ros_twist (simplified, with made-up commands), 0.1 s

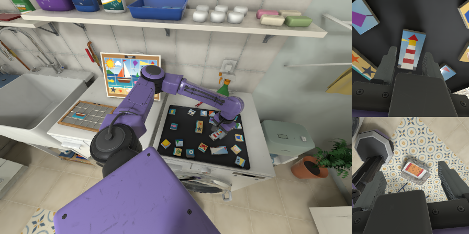R 258 -561 464, 0 0 -100, 0 -100 0, 94. L 489 172 33, 0 0 -100, -12 -99 0, 48. Base. Head 50 52. Camera 98 57 609, 39 47 -79, 77 -64 0

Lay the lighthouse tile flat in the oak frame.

right_twist: {linear: {x: 0.000, y: 0.000, z: 0.000}, angular: {x: 0.00, y: 0.00, z: 0.00}}
right_gripper: {position: 0.094}
left_twist: {linear: {x: 0.004, y: 0.004, z: -0.024}, angular: {x: 0.00, y: 0.00, z: 0.00}}
left_gripper: {position: 0.048}
cmd_vel: {linear: {x: 0.000, y: 0.000}, angular: {z: 0.00}}
head: {pan: 0.00, tilt: 0.00}
